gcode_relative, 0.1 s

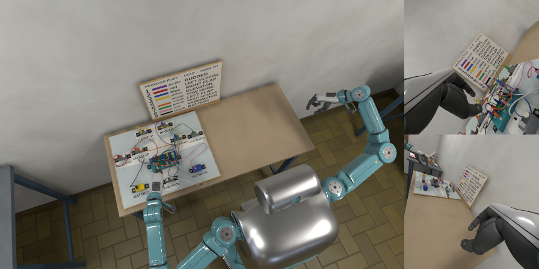R 474 -389 242, -4 31 -95, 75 64 18, 15, tips 15 26 124, 15 68 126, 7 44 74. L 431 434 179, 57 -4 -82, -77 33 -55, 12, tips 15 -28 125, 16 -66 126, 7 -44 74. Base. Camera 28 336 1356, 41 -13 -90, -33 -94 -2

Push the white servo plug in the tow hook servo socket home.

T1 G91 G1 X0.0 Y0.0 Z0.0 A0.0 B0.0 C0.0 S15.0
T2 G91 G1 X1.0 Y-2.4 Z0.8 A-0.4 B3.4 C1.8 S12.2
